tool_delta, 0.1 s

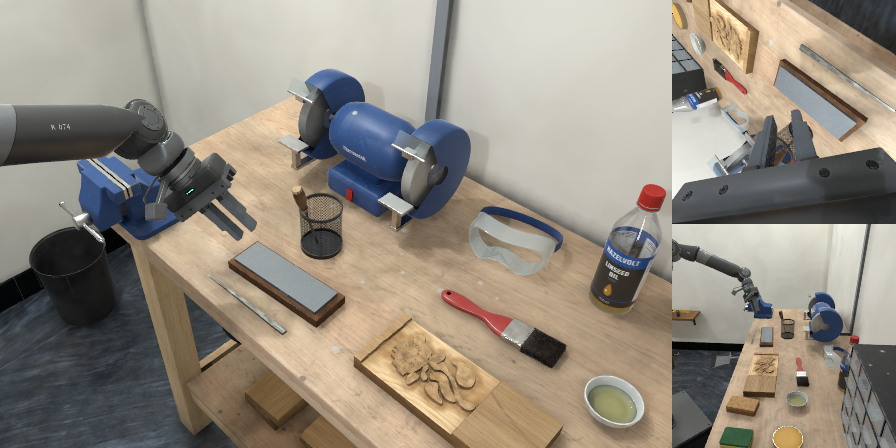R -151 685 781, 64 76 -12, -76 65 0, 20. Camera 847, 0 66 76, 100 0 0

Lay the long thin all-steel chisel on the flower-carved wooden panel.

R513517517498515465500
